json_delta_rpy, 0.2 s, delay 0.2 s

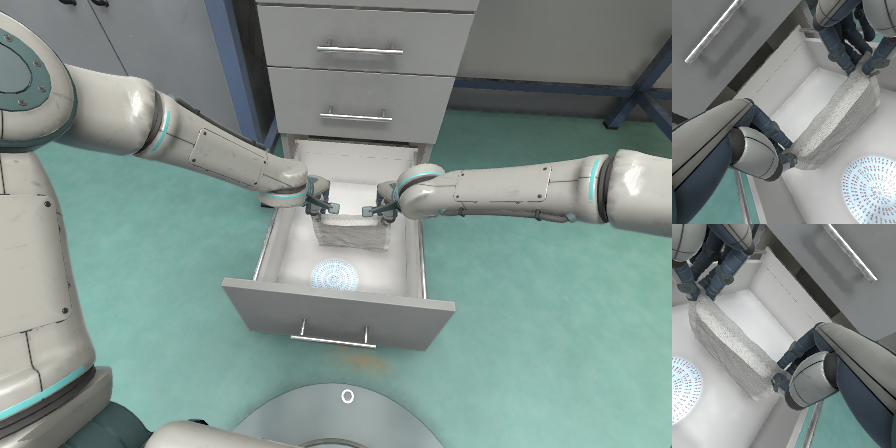R 585 -9 237, 1 1 -100, 95 32 1, 2, tips 17 43 118, 21 61 122, 4 58 122, -12 57 120, -28 59 108. L 569 140 238, 0 0 -100, -99 13 0, 0, tips 15 -40 123, 21 -55 121, 4 -54 123, -12 -48 120, -27 -56 107. Camera 123 14 786, 61 12 -79, 19 -98 0

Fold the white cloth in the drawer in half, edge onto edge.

{"right": {"position": {"x": 0.0, "y": -0.3, "z": 0.8}, "grip": 0.00}, "left": {"position": {"x": -0.1, "y": -0.4, "z": 0.7}}}
